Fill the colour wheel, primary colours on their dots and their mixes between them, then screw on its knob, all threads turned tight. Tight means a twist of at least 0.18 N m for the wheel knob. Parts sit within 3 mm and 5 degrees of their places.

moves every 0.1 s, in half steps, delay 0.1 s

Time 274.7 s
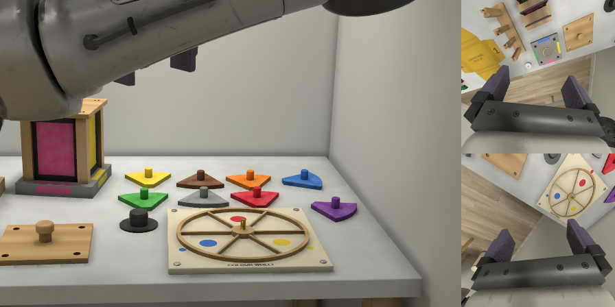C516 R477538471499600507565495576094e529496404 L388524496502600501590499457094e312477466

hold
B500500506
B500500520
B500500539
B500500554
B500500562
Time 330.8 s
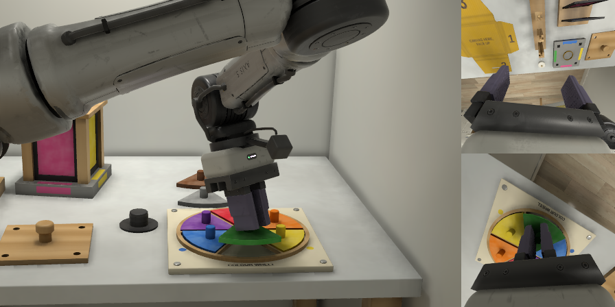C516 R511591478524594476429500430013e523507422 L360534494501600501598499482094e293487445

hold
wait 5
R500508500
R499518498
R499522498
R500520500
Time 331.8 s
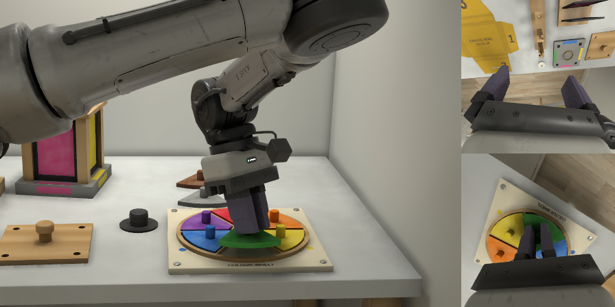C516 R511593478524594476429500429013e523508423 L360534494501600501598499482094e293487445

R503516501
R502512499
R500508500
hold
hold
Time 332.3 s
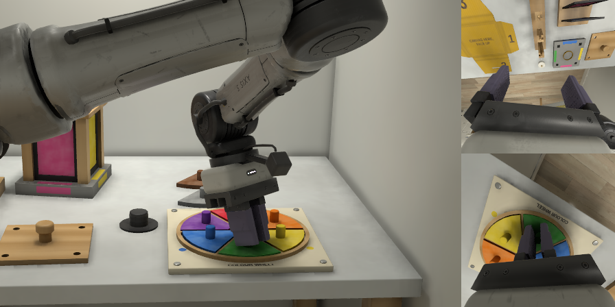C516 R511597478525594476429500429013e524509425 L360534494501600501598499482094e293487445

R500500500
hold
hold
hold
R500500500500500500524
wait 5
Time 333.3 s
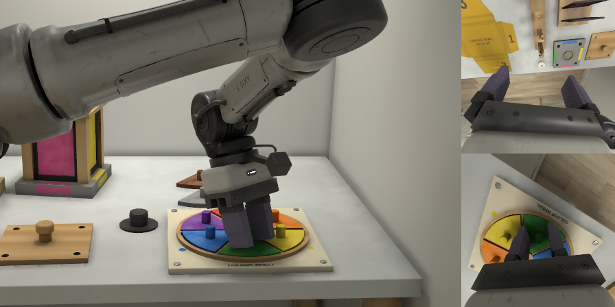C516 R511597478525594476429500429037e524509425 L360534494501600501598499482094e293487445

hold
hold
R487480509501494502514
R469464519503484505500
R436470541509462513500
R407488562514440520500
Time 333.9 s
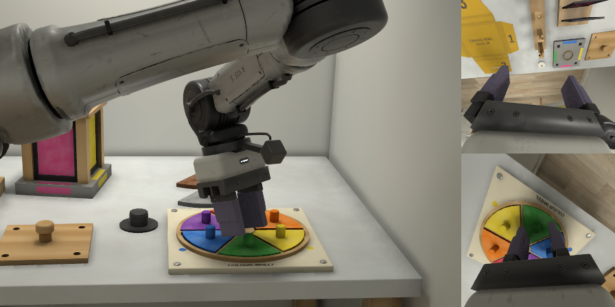C516 R507592480524595479435500424037e523509424 L360534494501600501598499482094e293487445

R387498575514426524500
R382498576511422526500
R385498576506424527500
R392498572504428527500
R411498558500444522500
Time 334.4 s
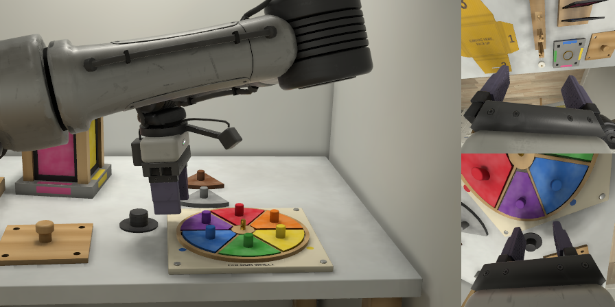C516 R479591499508600499494500400051e524520437 L360534494501600501598499482094e293487445

R436498541500464514500
R469500522500482507500
R490500507
hold
hold
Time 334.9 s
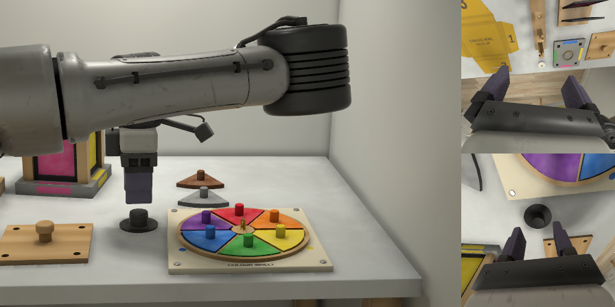C516 R467591506500600500518500402051e522530447 L360534494501600501598499482094e293487445

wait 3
R501514502
R501530502
R501540502
R500542500499500498490
R500536500
